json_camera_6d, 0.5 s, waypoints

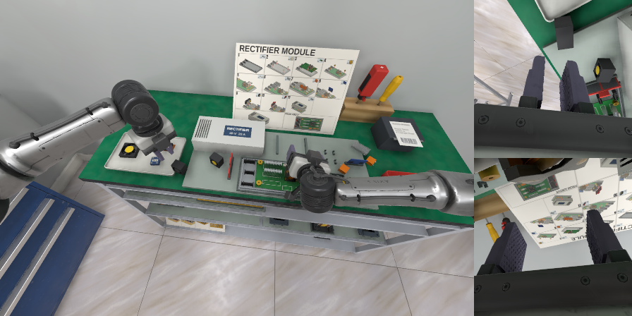R 207 -11 574, 13 -51 85, -97 -24 0, 72. L -213 -20 531, 0 55 84, 71 -59 39, 21. Camera 584, 0 -55 -84
{"right": {"position": [0.207, -0.011, 0.574], "rotation": [-0.206, 0.823, 0.530, -0.970, -0.244, 0.001], "gripper": 0.072}, "left": {"position": [-0.213, -0.020, 0.531], "rotation": [-0.709, -0.591, 0.385, 0.706, -0.592, 0.389], "gripper": 0.021}}

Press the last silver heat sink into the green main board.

{"right": {"position": [0.327, -0.049, 0.602], "rotation": [-0.453, 0.888, 0.083, -0.888, -0.458, 0.050], "gripper": 0.072}, "left": {"position": [-0.213, -0.020, 0.531], "rotation": [-0.708, -0.592, 0.385, 0.706, -0.592, 0.389], "gripper": 0.021}}
